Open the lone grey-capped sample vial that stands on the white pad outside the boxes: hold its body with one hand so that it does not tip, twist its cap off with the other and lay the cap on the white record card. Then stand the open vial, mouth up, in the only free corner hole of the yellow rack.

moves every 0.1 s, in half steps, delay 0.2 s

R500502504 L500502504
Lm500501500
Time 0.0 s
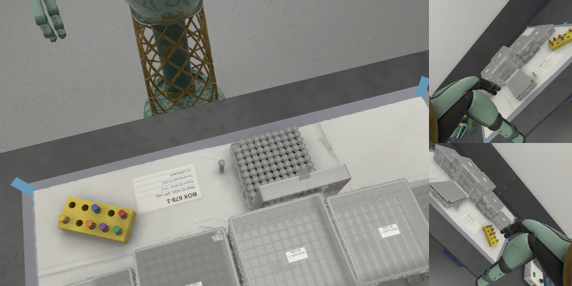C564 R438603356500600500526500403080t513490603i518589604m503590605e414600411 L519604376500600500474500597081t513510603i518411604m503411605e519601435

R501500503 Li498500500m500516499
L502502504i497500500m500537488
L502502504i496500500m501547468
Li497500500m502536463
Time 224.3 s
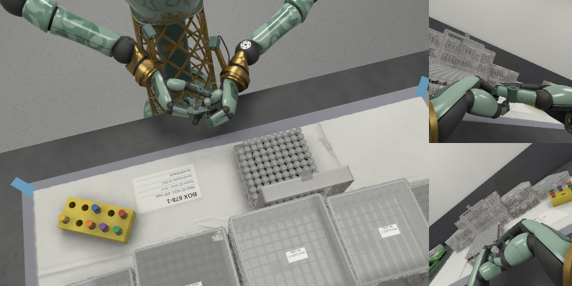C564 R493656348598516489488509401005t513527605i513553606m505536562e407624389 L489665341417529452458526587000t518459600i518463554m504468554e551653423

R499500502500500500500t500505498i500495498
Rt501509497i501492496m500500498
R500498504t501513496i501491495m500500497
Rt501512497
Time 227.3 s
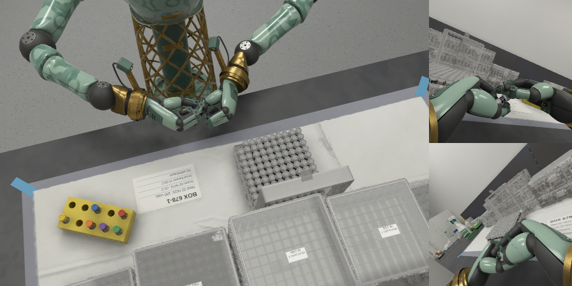C564 R493656346588511546545507411000t509544598i517530598m505538553e404656384 L489666340418530452458526587000t518462601i518464554m505467551e551653423

R500498504t504489505i498509505
Rt507504499i501496497m500500501
Rt508519492i504482490m500500497
R500494504t507513494i502489493m500500498
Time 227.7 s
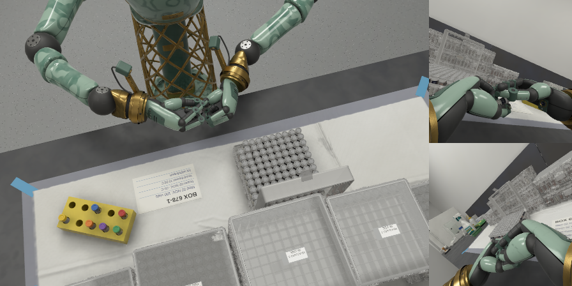C564 R494656347587511548548506412000t507539602i515536603m505536562e404657384 L489665341417529452458526587000t518464602i518465554m505468551e551653423

R500486504t505495501i500506502
R495480501t503480504i498524504m500500502
R488478497500502500500t502477504i498523504
R483482497499510502500i499523505
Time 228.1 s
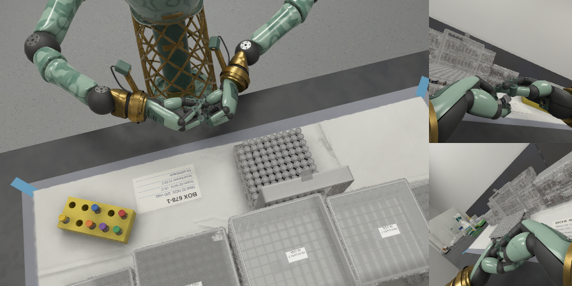C564 R494655347587511548548506412000t508542600i516532601m505537560e404656384 L489665340417529452458526587000t518464602i518465554m505468551e551653423

R482488503498518503500t503488502i499514502
R480494509495526504500
R483498513494532506500i499503500
R485498517495532504500t501500500
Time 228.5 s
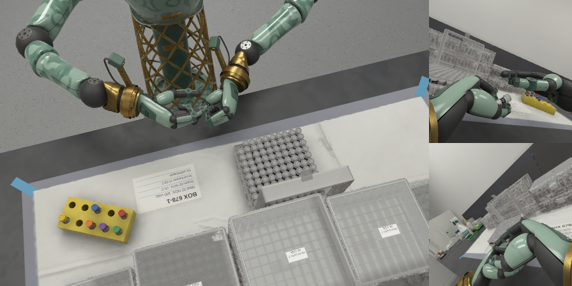C564 R490651345590513542541506409012t510521604i515556605m505536562e400652385 L489665340417529452458526587000t518464602i518465554m505468551e551653423

R487498518495530504500i499500500
R488500516495532504500i499500500
R484500511497534505500t501500500
R481502508496534507500
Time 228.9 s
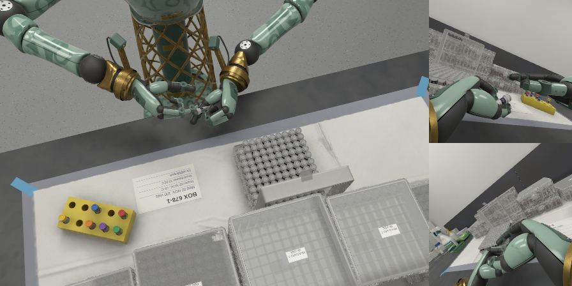C564 R487651347597516519519503402015t512520605i514559605m505537562e394636390 L489665341417529452458526587000t518464602i518465554m505468551e551653423

R484502507496528507500
R490502505497518505500
R495500504499508502500
R499500502
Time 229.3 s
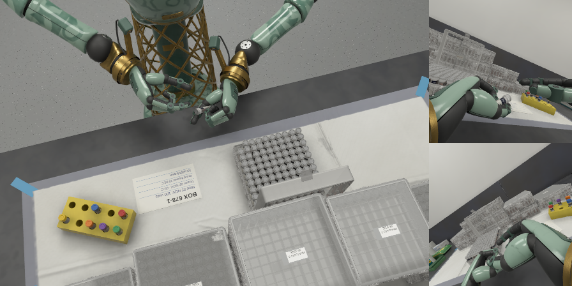C564 R484652348598520496495501400015t513520605i513559605m505537562e400618396 L489665341417529452458526587000t518464602i518465554m505468551e551653423

hold
hold
R500502500498492499500t500506500i500495500
R502506497498484499500
